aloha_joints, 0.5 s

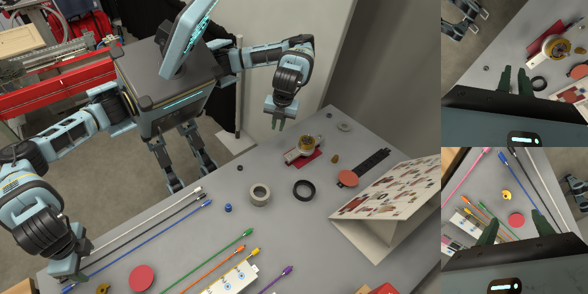R joints 148 62 -105 74 -80 103 -53, 537 -504 181, 0 0 -100, -90 44 0, 70. L joints 141 49 -90 109 108 -100 7, 465 228 178, 0 0 -100, 83 56 0, 16. Torso joints 358. Base. Camera 921 -313 884, -54 34 -77, 57 82 -4
[2.470, 0.850, -1.576, 1.910, 1.890, -1.743, 0.115, 0.15, 2.588, 1.080, -1.832, 1.286, -1.403, 1.794, -0.919, 0.63, 0.358, 0.000, 0.000, 0.000]

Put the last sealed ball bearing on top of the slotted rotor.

[2.462, 1.121, -1.603, 1.916, 1.820, -1.791, -0.150, 0.40, 2.588, 1.080, -1.832, 1.287, -1.403, 1.795, -0.918, 0.63, 0.357, 0.000, 0.000, 0.000]
